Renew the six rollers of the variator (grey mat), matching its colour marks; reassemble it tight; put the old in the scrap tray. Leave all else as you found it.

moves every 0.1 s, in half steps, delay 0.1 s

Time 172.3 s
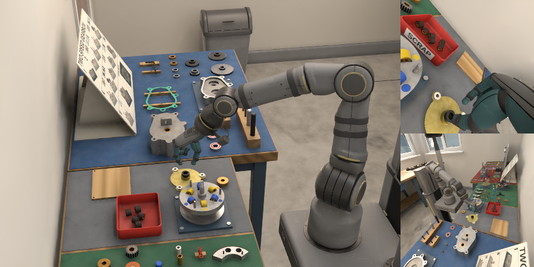C534 R489727551500600506400500495012t513522605i513556606m506537562e589657534

R495514516489476498500
hold
hold
hold
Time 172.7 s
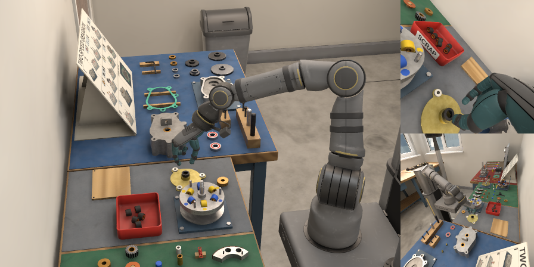C534 R489729553500600500402500481012t513522605i513556606m506537562e588662547

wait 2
Rt500497500i500504500m500499503
Rt499488502i500515502m499503518
Rt500477501i502523501m498521536
Rt500472498i506526498m497543538
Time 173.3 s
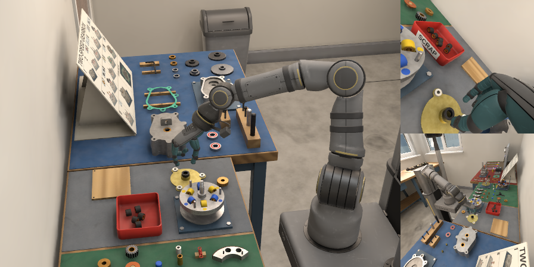C534 R489729553500600500402500481032t512511606i513570608m504540581e588662547

Rt500479497i507519497m500545525
Rm502534507
Rm502517500
hold
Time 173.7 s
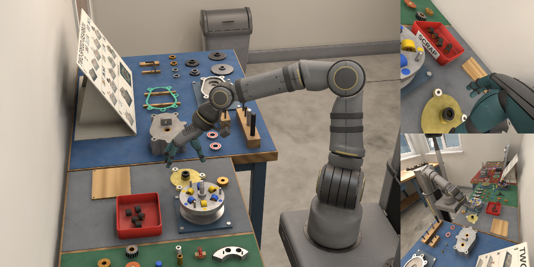C534 R489729553500600500402500481081t512491604i520589604m504585606e588662547

Rm501503500
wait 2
R499504498t500501500i500496501m500498500
R499510498t500506501i500490501m500493500
R499516498t500512501i500486501m500488500
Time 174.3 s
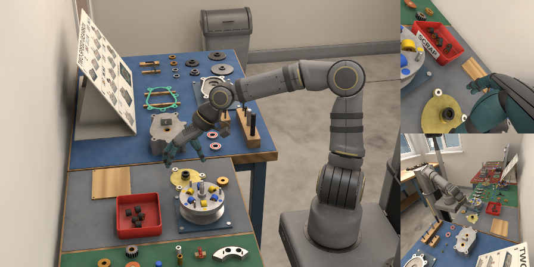C534 R489729553500600500402500481081t512491604i520586605m506588605e588662547

R499518498t500515501i500488500m500488500
R500518500t500512500i500489500m500488500
R500518500t500511500i500489500m500488500
R500518500t500512500i500490500m500488500
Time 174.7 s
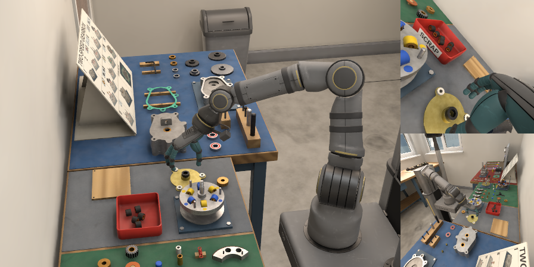C534 R489732553500600500402500481053t512506605i520571606m505573605e587662548

R499518498t500505500i500495500m500495500
R497518500t500503500i500496500m500495500
R498518501t500499500i500499500m500499500
R498518501t501504499i500497499m500497499
